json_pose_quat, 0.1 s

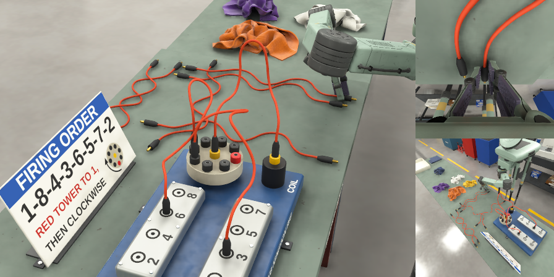R 464 -70 24, -34 -4 -94, 10 -99 1, 15. Base. Camera 175 1500 911, 35 -75 -57, -90 -43 0
{"arm": {"position": [0.464, -0.070, 0.024], "rotation": [0.012, 0.984, 0.050, -0.172], "gripper": 0.015}, "base": [0.000, 0.000, 0.000]}

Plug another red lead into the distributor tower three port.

{"arm": {"position": [0.464, -0.068, 0.038], "rotation": [0.009, 0.984, 0.050, -0.173], "gripper": 0.000}}
